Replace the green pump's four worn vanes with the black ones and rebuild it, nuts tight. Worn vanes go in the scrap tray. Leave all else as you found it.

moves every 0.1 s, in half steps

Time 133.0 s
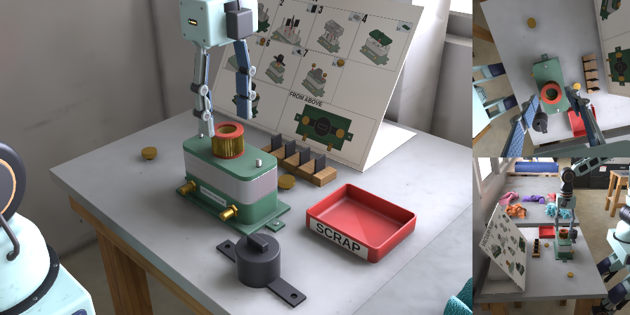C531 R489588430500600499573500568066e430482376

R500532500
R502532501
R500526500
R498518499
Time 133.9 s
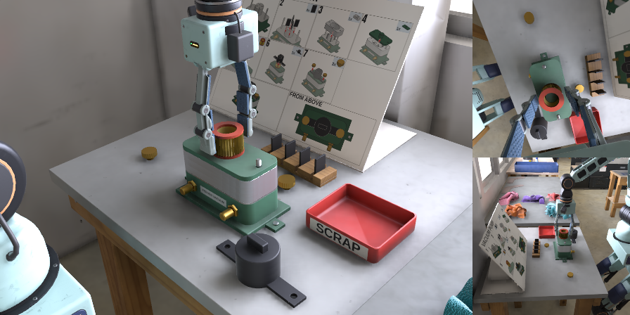C531 R488595430500600500573500568064e432482379

hold
hold
hold
hold
R500500500500500500493
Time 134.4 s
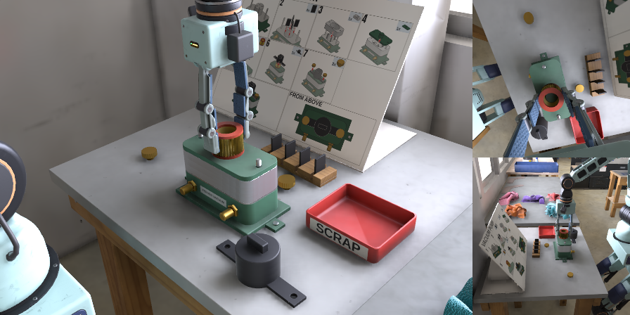C531 R488595430500600499573500568051e432482379

R500500500500500500504
hold
hold
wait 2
R500490500
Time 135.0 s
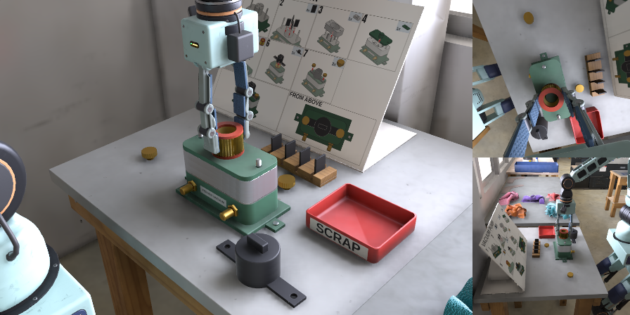C531 R488595430500600499573500568051e432483379

R500478500
R497460501
R491450506
R473460516
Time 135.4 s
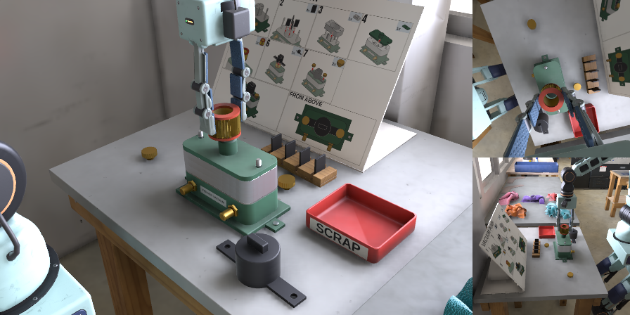C531 R487586431500600500574500568051e429482376

R451482528
R425504542
R408520552
R401546557
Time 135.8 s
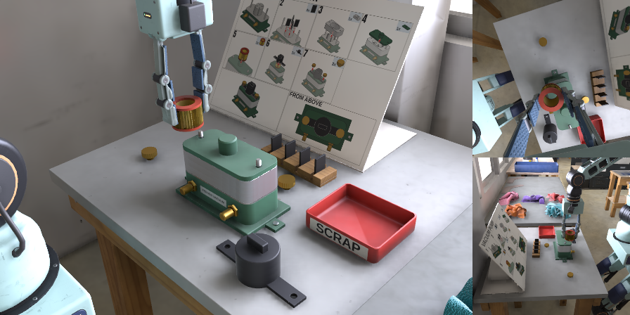C531 R472587439501600499574500568051e426481374

R406568553
R422580542
R444582530e502510552
R466584519
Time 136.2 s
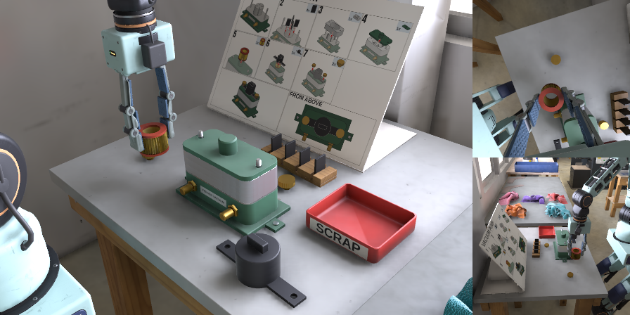C531 R455604449500600499573501568051e427483384

R485580509
R497564501
R501548498
R501528498
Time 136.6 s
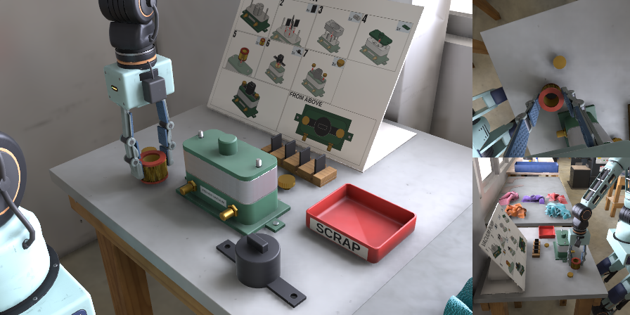C531 R453619450500600499573501568051e429486394

R500514500500500500515
hold
hold
hold
